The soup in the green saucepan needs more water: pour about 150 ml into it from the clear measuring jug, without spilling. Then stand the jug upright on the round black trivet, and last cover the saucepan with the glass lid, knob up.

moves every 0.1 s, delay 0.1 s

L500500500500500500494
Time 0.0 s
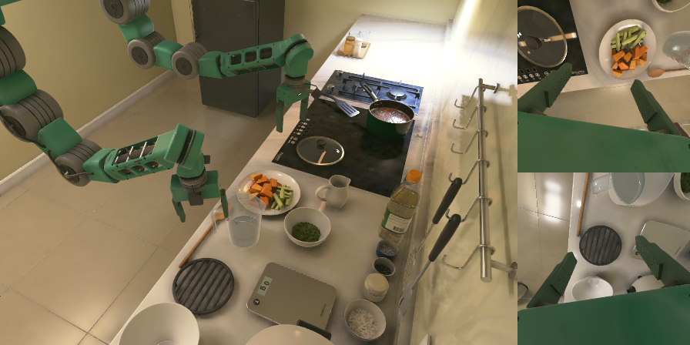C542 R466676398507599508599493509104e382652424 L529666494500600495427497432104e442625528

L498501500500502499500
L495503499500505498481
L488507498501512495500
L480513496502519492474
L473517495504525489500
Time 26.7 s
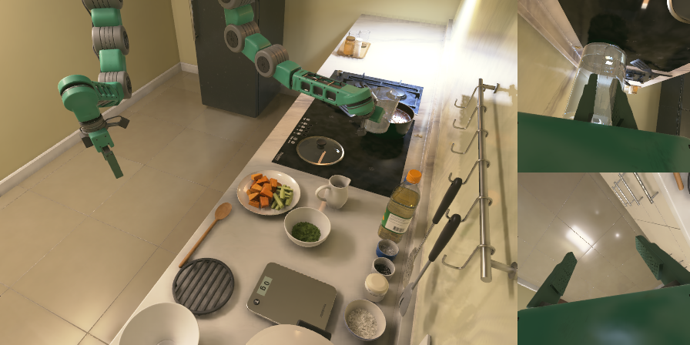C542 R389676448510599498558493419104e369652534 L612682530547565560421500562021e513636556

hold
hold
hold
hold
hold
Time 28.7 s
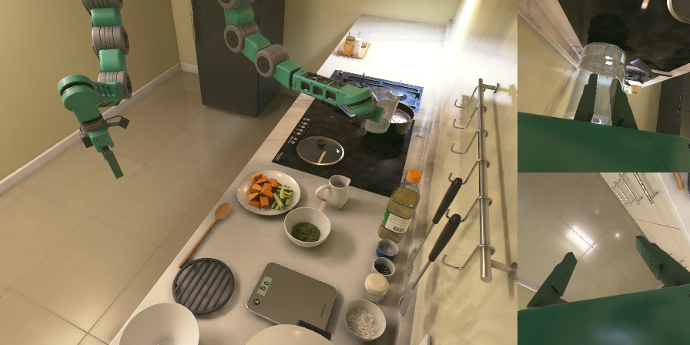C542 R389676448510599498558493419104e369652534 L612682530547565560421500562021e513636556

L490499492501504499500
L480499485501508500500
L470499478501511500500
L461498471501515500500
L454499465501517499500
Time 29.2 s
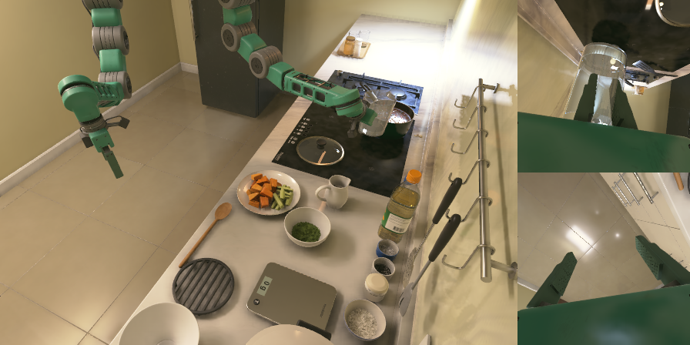C542 R389676448510599498558493419104e369652534 L604682523554564554429500570021e507639558

L451498463500519499500
L450498462500519500500
L450498463501519500500
L450499462501518500500
L450499462501519499500
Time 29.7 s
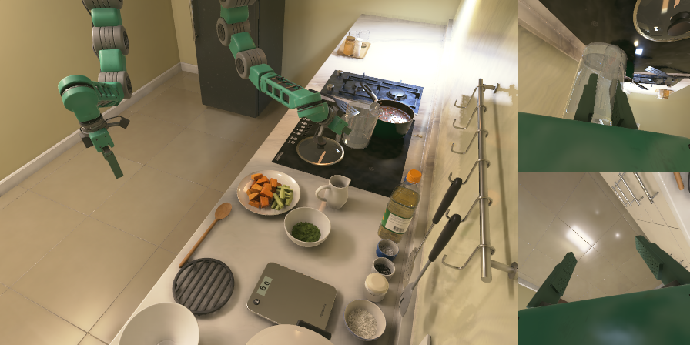C542 R389676448510599498558493419104e369652534 L581681505568564536454500589021e493643565

L450499461500519499500
L450499460500520499500
L450499459500521500500
L450499460500521500500
L449499459500521500500
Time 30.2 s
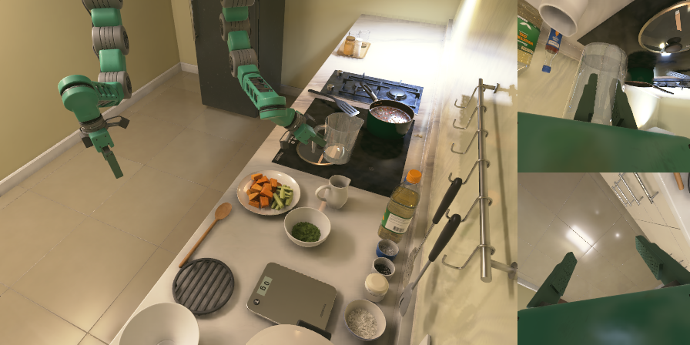C542 R389676448510599498558493419104e369652534 L557681486576564512485500599021e485645569

L449499459500521500500
L449499458500522499500
L449499459500521499500
L450500459500521499500
L451499457500521500500
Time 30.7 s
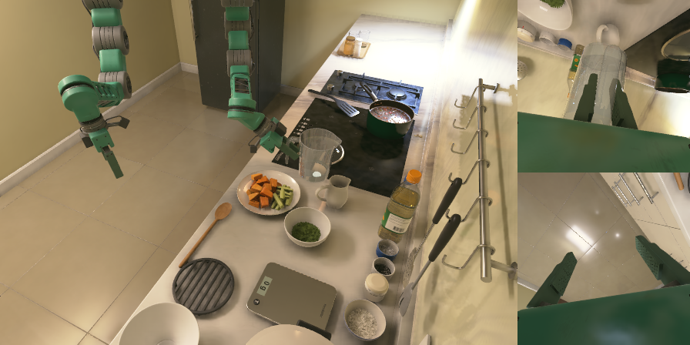C542 R389676448510599498558493419104e369652534 L534681466575564486519500598021e481645570

L452500457500522500500
L453499456500522500500
L453499456500522499500
L454499457500521499500
L454499457499521500500
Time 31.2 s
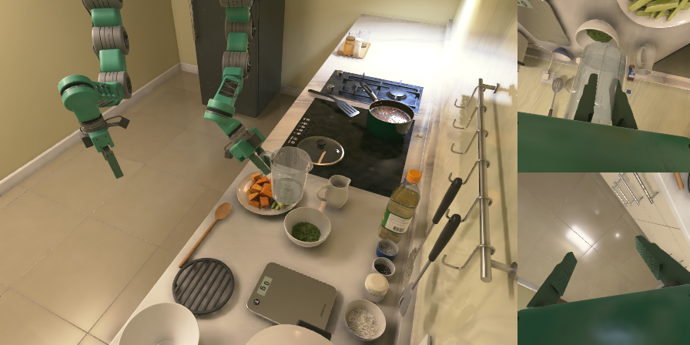C542 R389676448510599498558493419104e369652534 L512681446566564461552499585021e478645565

L453501456499522500500
L454503455499522500500
L455507455500522500500
L455510454500522500500
L456514453499522500500
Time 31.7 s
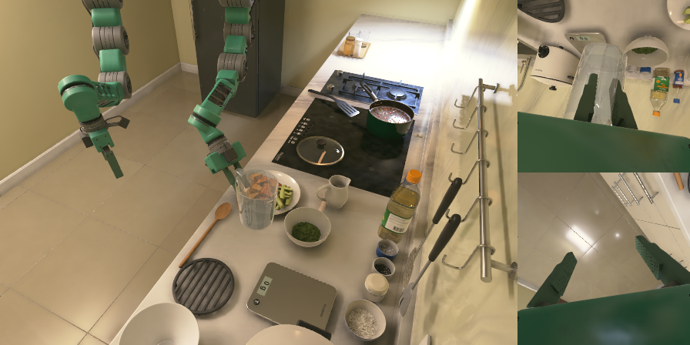C542 R389676448510599498558493419104e369652534 L490684425548565441578499562021e475644557

L456517453499521500500
L458519454499520500500
L459520456499518500500
L462523459499515500500
L466526464500510500500
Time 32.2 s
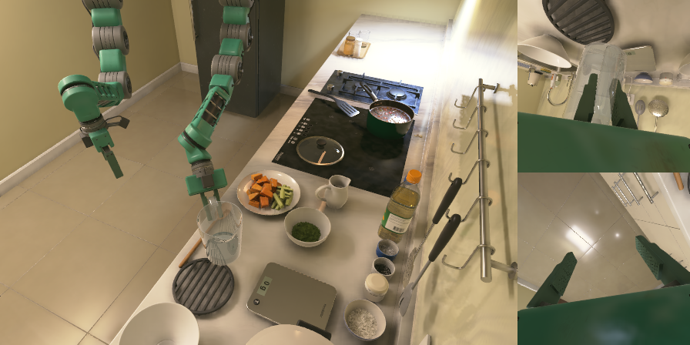C542 R389676448510599498558493419104e369652534 L470693403526565428594500534021e472639542

L473526471500505500500
L479523477499502500500
L486517484
L491511490
L497504494
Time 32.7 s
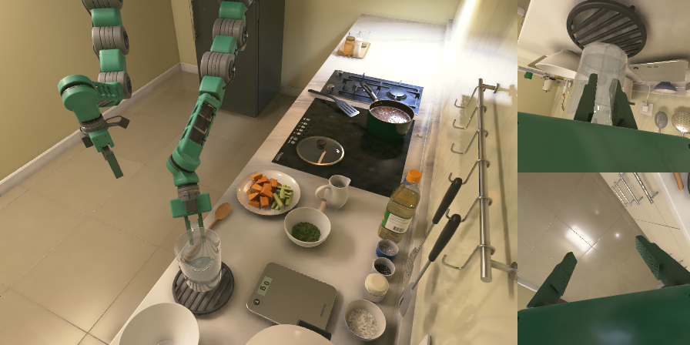C542 R389676448510599498558493419104e369652534 L459704391521565427596499527021e466630525

hold
hold
hold
hold
hold
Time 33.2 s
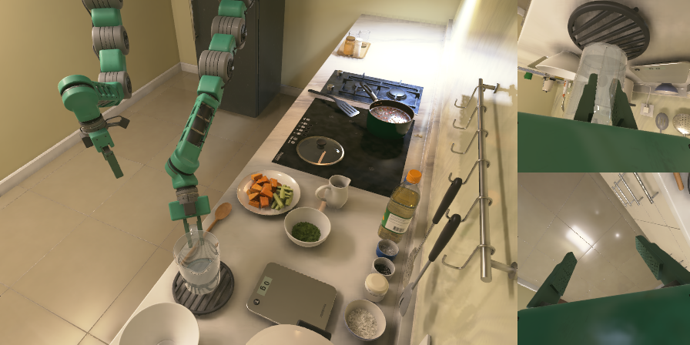C542 R389676448510599498558493419104e369652534 L459705391521565427596500527021e465627522

L501499499498500500500
L500502499
L500507500
L500511500
L500512499
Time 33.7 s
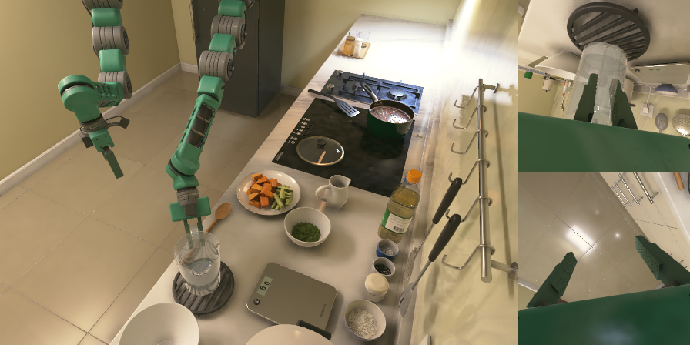C542 R389676448510599498558493419104e369652534 L459706391521564426596500527021e465627522

L500512499
L500508500e497486488
Le499492494
L500501501
hold
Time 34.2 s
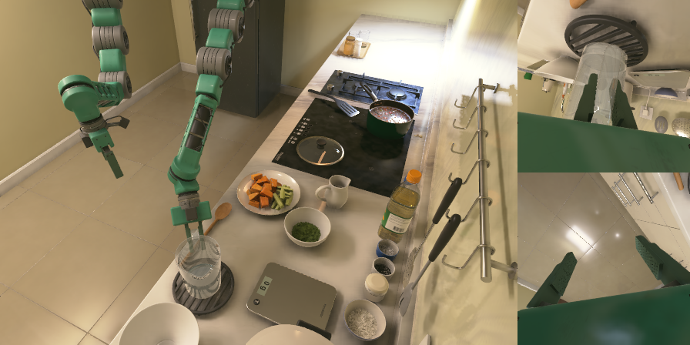C542 R389676448510599498558493419104e369652534 L459711391521564426596500527021e464622517

hold
hold
hold
hold
L499499499
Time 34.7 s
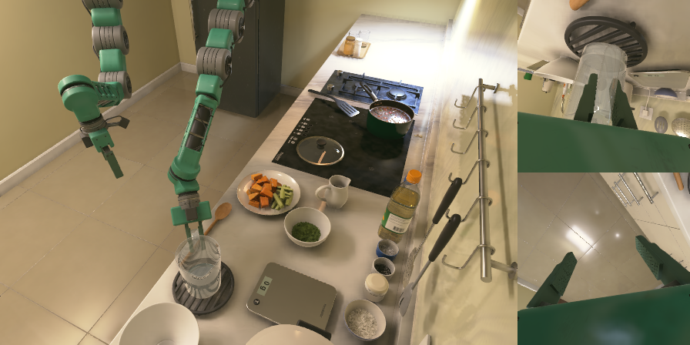C542 R389676448510599498558493419104e369652534 L459711391521564426596500527021e464622517

hold
hold
hold
L500499500e502516508
L501500502e505529517
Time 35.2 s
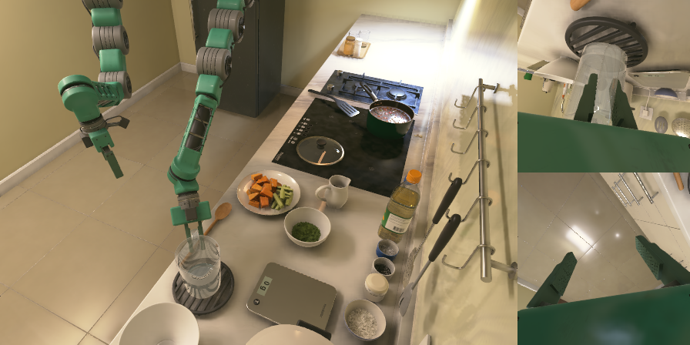C542 R389676448510599498558493419104e369652534 L459711391521564426596500527021e464623517

L501502503e504526515
L500503502e502511506
hold
hold
hold
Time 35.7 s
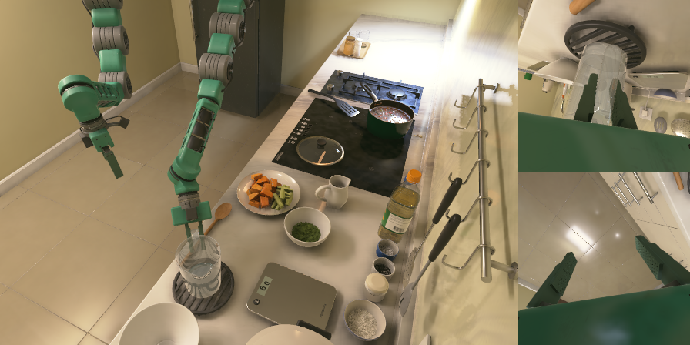C542 R389676448510599498558493419104e369652534 L459712392521564426596500527021e465629521

hold
hold
L500500500
L501501500
L501502501
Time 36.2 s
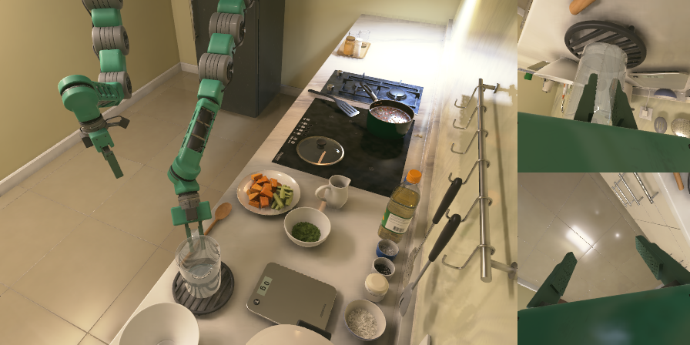C542 R389676448510599498558493419104e369652534 L459712392521564426596500527021e465629521

L500499500
hold
hold
hold
hold
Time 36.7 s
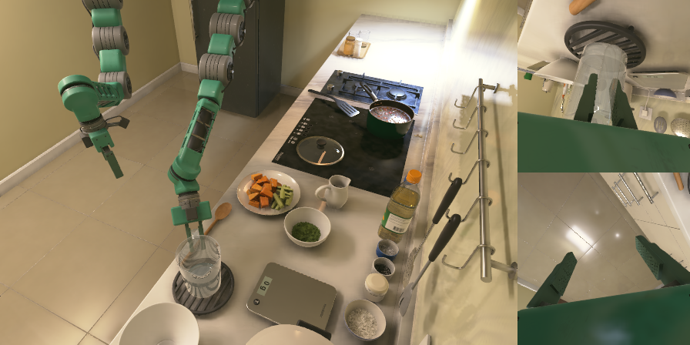C542 R389676448510599498558493419104e369652534 L459712392521564426596500527021e465630522

hold
L500500499500500500522
hold
hold
hold
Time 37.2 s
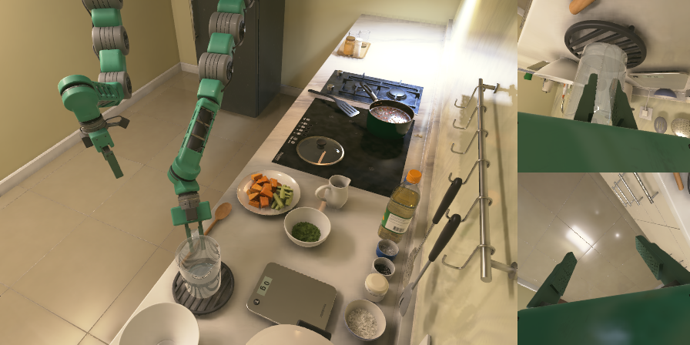C542 R389676448510599498558493419104e369652534 L459712392521564426596500527022e465629521

hold
hold
hold
hold
hold
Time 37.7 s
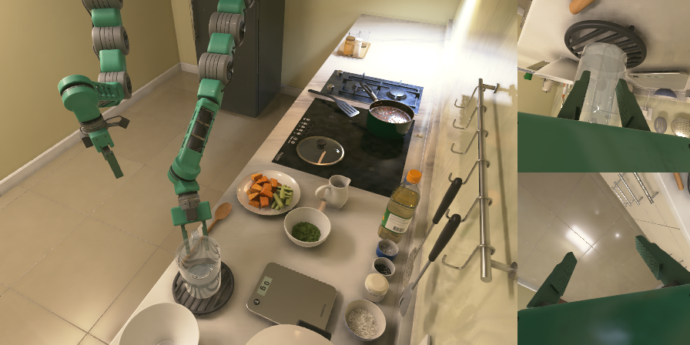C542 R389676448510599498558493419104e369652534 L459712392521564426596500527044e465629521

L499499503
L498497507501500500508
L496493517
L495487525500500500516
L494479535
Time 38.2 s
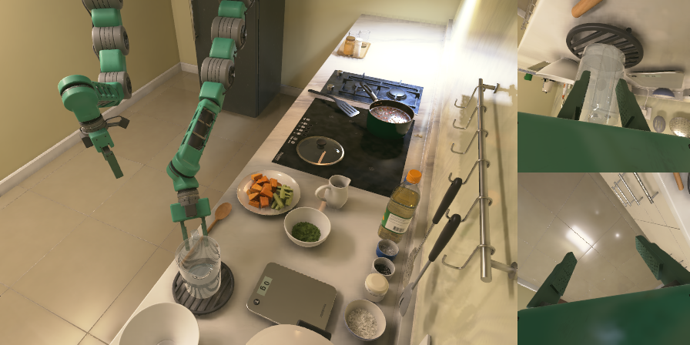C542 R389676447510599498558493419104e369652534 L458710395521564426596500527044e465635526

L497474542500498500521
L504470546500495500500
L513470549500491500509
L523473552500488500500e512522546
L531478553500486500500e513519543
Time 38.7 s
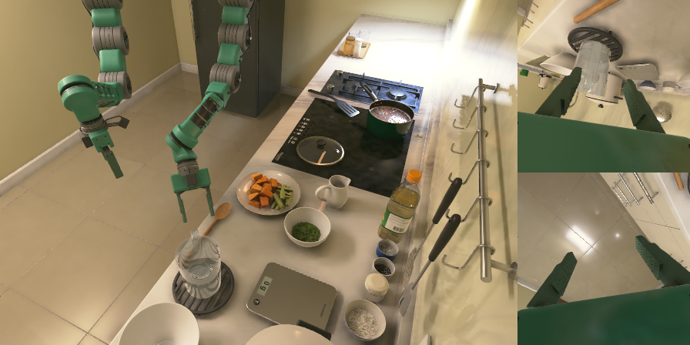C542 R389676448510599498558493419104e369652533 L459697416526564428594500534071e469651550

L537485553500485499500e514516541
L539490552500485499500e514512540
L541495552501485499500e514510539
L543498552500485500500
L544501552500485500500
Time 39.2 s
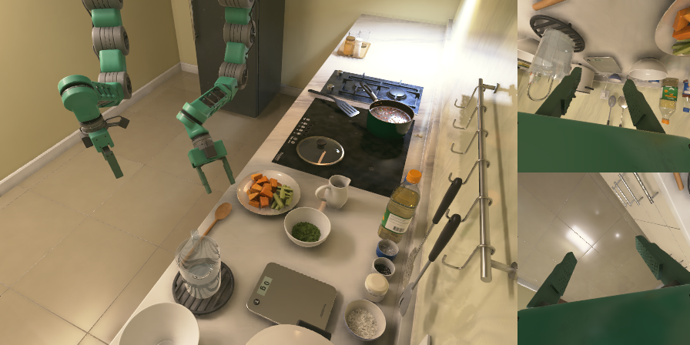C542 R389676448510599498558493419104e369652533 L475691441541565436584500554071e475659571

L544501553500485499500
L544500554500485499500
L543500553500485499500
L544501553500484499500
L543501553500484499500
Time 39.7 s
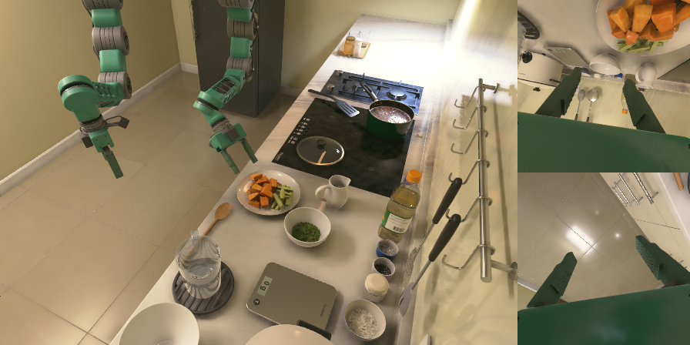C542 R389676448510599498558493419104e369652533 L494691467555565447570500572071e481660590

L543500553500485499500
L544500555500485500500
L543500554500485500500
L542501554500485499500
L542501554501485499500
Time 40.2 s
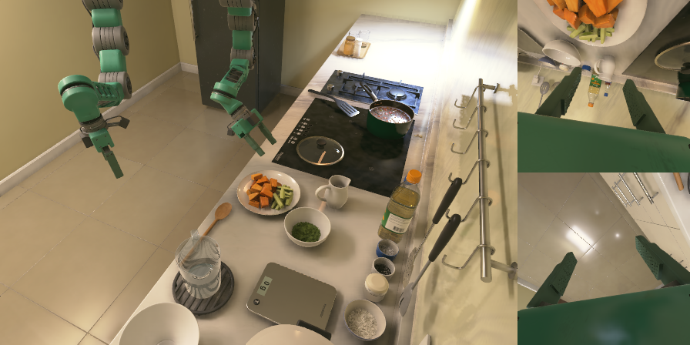C542 R389676448510599498558493419104e369652533 L513691493565565461551500586071e483657609

L542501555501485499500
L541500553500485499500
L541503553500485499500
L541508549500486500500
L543515545500487500500
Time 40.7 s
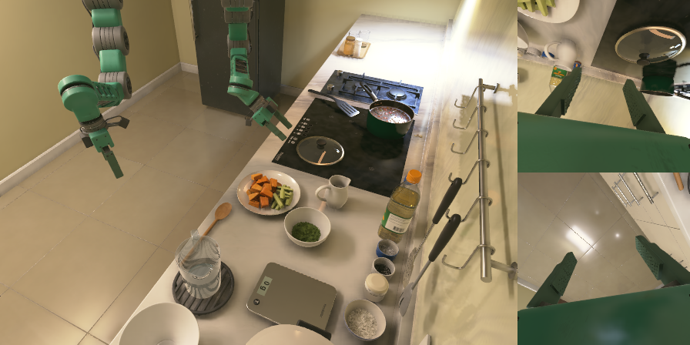C542 R389676448510599498558493419104e369652533 L532692518573565478529500596071e477650625

L543523539500489499500
L543531533500490499500
L539533527500491499500
L534530521500492500500
L524522515500495500500
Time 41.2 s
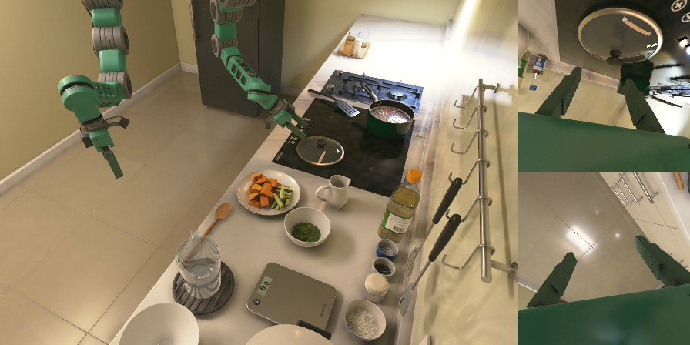C542 R389676448510599498558493419104e369652534 L551704536576564490513500599071e462649626

L516515510500497500500
L508507505
hold
hold
hold
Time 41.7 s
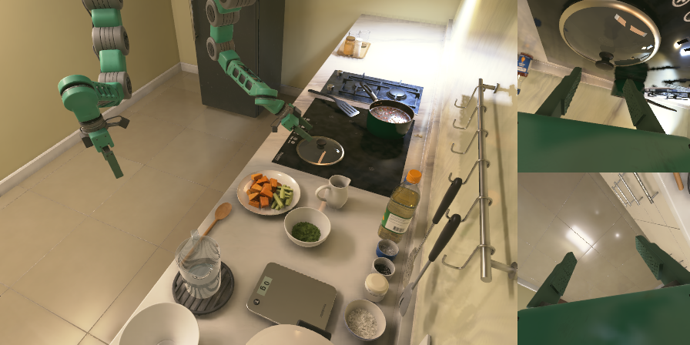C542 R389676448510599498558493419104e369652534 L556709539576564493509500600071e458650622

L505504499500499500500
L510509499500499500494
L519515499
L524520500500500500491
L527521500
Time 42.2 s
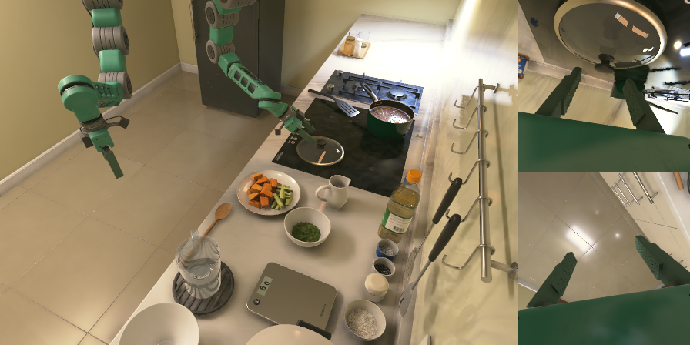C542 R389676448510599498558493419104e369652534 L561713539576564494508500600071e458652619

L524520499
L520516499
L515513499
L511510499
L507507499
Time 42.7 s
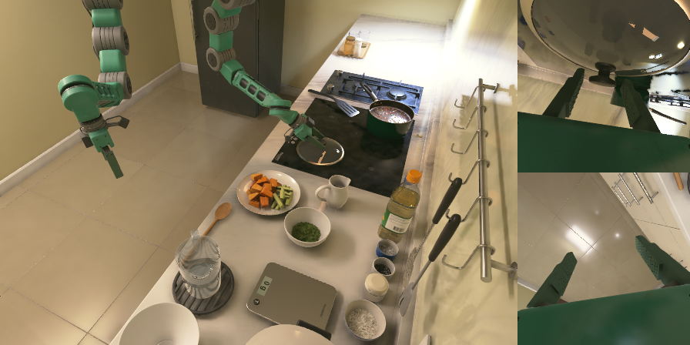C542 R389676448510599498558493419104e369652534 L571721539576564494508500600062e459656609

L504504499
hold
hold
L500500501500500500460
L500500500500500500460
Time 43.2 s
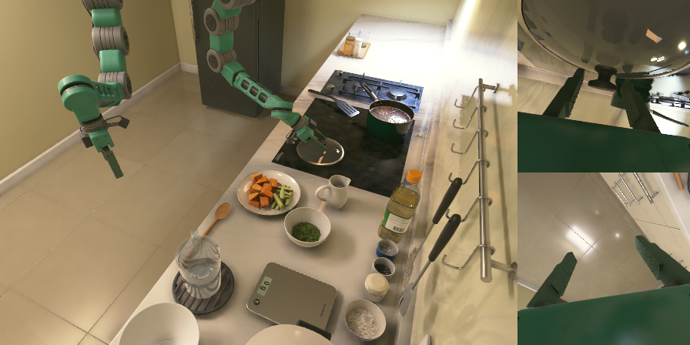C542 R389676448510599498558493419104e369652534 L572722539576564494508500600062e460657608

L500500500500500500460
hold
L500500500500500500460
L500500500500500500460
L500500500500500500460
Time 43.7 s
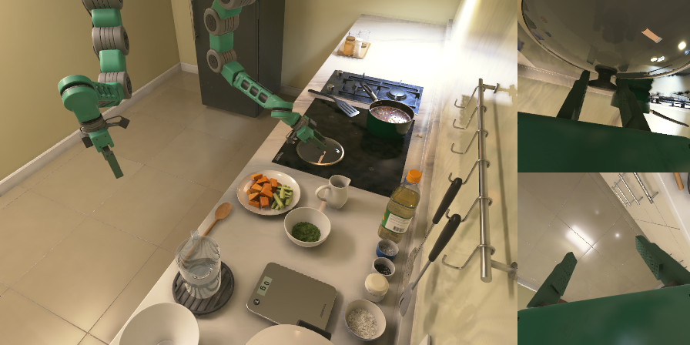C542 R389676448510599498558493419104e369652534 L572722539576564494508500600041e460657608

L500500501500500500490
L500500501500500500490
L500500501500500500490
L500500500
hold
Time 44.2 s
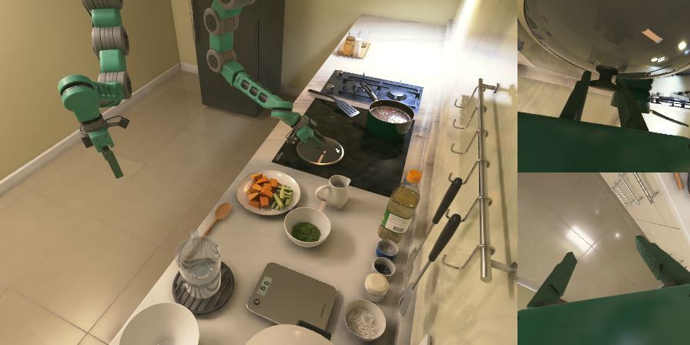C542 R389676448510599498558493419104e369652534 L572722539576564494508500600041e460657608

hold
hold
hold
hold
hold
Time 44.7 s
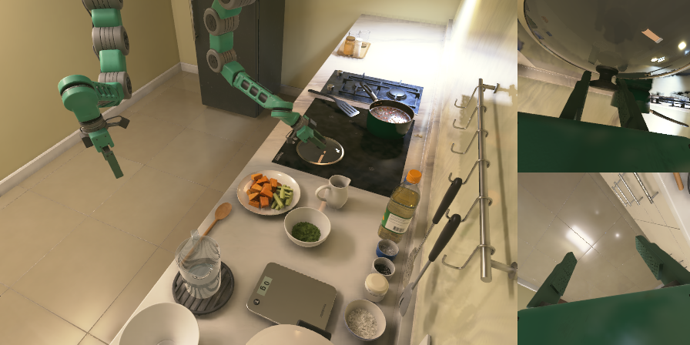C542 R389676448510599498558493419104e369652534 L572722539576564494508500600041e460657608

L500500501
hold
hold
L500497500
L500492501
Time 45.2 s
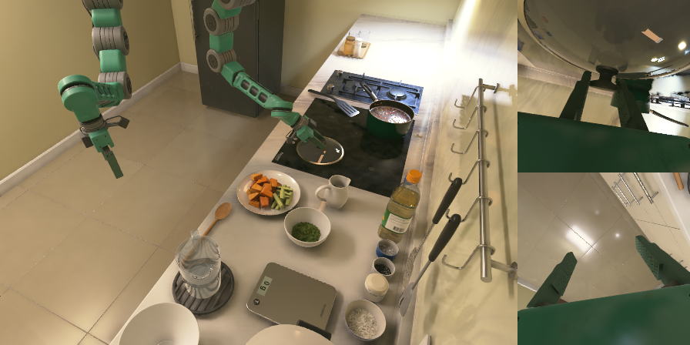C542 R389676448510599498558493419104e369652534 L572722539576564494508500600041e459657608

L504483502
L511473504500498500500
L522465509500496499500
L532461514500495499500
L540460520500494499500
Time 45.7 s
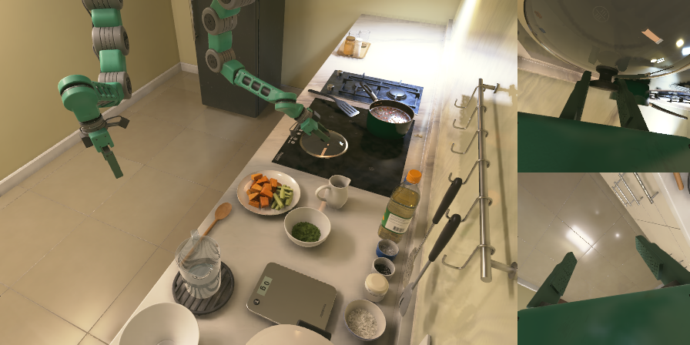C542 R389676448510599498558493419104e369652534 L577712542576564496505500600041e459656607

L543459522500493500500
L545458522500492500500
L545460522500492500500
L546466523500491499500
L548473525501490499500
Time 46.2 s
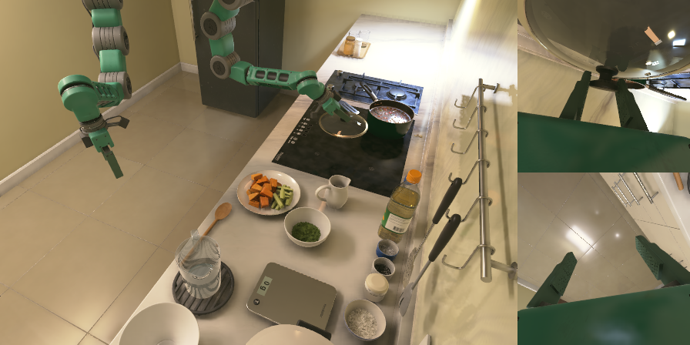C542 R389676448510599498558493419104e369652534 L597694553576565505494500600041e465658596

L551483527501489500500
L555490528500489500500
L556496529500489500500
L556498529500488499500
L556499529500488499500
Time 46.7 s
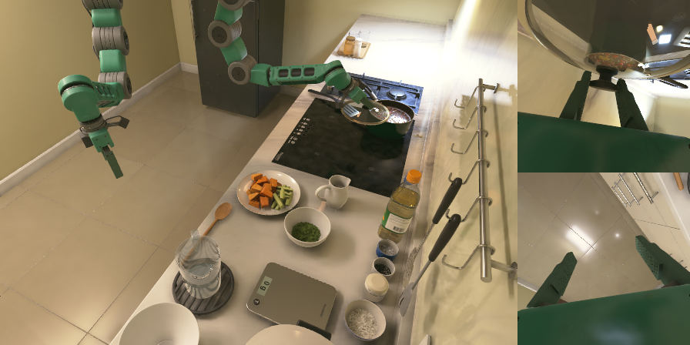C542 R389676448510599498558493419104e369652534 L621688566574565518476499597041e484659586

L556499529500488499500
L553501528500489500500
L549503525500491500500
L542508521500494500500
L533510516500496500500
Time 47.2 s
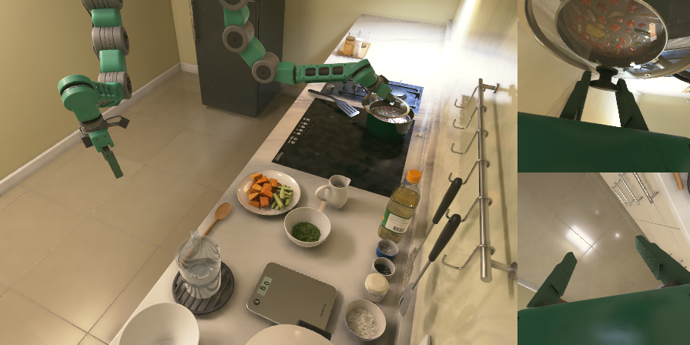C542 R389676448510599498558493419104e369652534 L646689580570564531459499591041e508654581

L522511510
L513508505
L506505501
hold
hold
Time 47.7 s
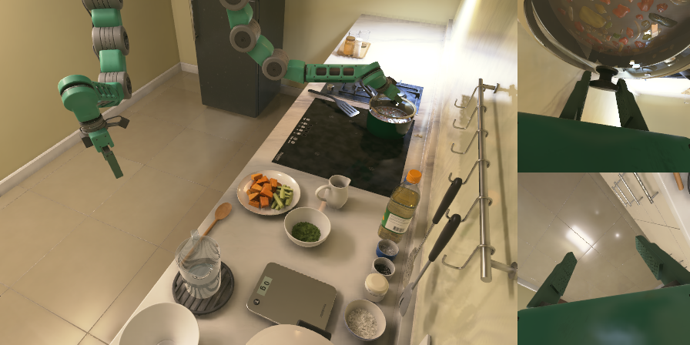C542 R389676448510599498558493419104e369652534 L654693585569565533457499590041e518651580

hold
hold
L503499501502500495500
L506500502503500490500
L504503501504500490500
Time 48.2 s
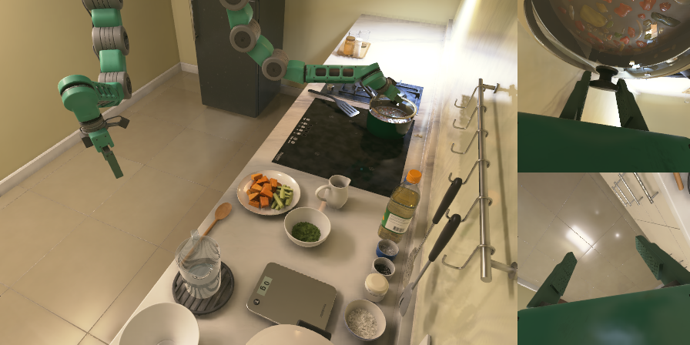C542 R389676448510599498558493419104e369652534 L655693585571562534457500590041e517651580

L501503499502501493500
L498502498
L496501498500500499500
L493501498
L493500497
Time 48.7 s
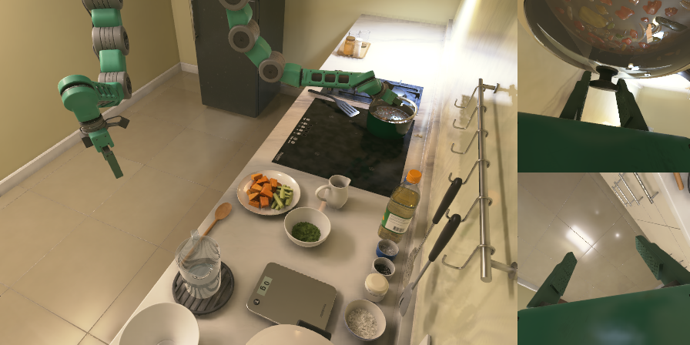C542 R389676448510599498558493419104e369652534 L655695584576555535457501590041e514653581

L496502498500500502500
L500503499499500503500
L501506500498500505500
L501506500497500505500
L502507501497500506500
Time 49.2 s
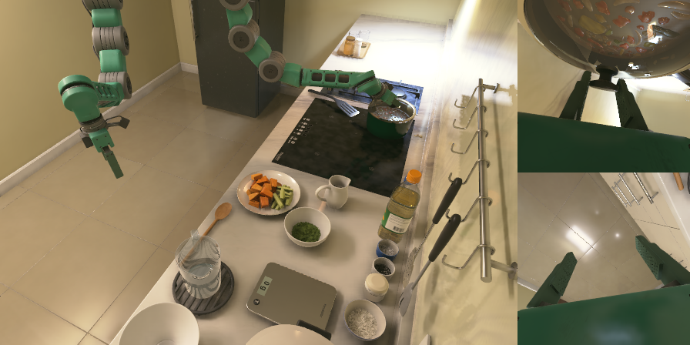C542 R389676448510599498558493419104e369652534 L654696584573558534457500590041e514653580

L503507501498500505500
L503505501499500503500
L503502501
L501501501
L501501501
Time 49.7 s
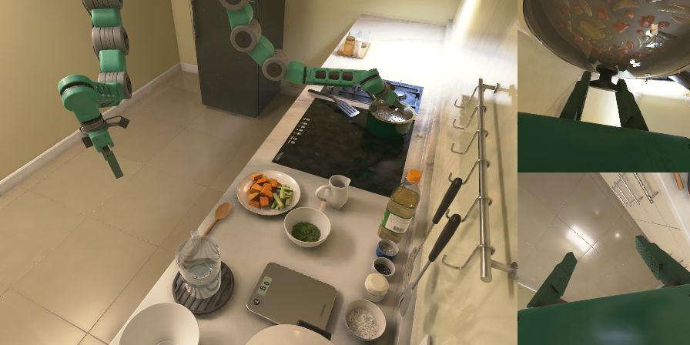C542 R389676448510599498558493419104e369652534 L655699584570563533457500590041e518651580

hold
hold
L500499500
hold
hold
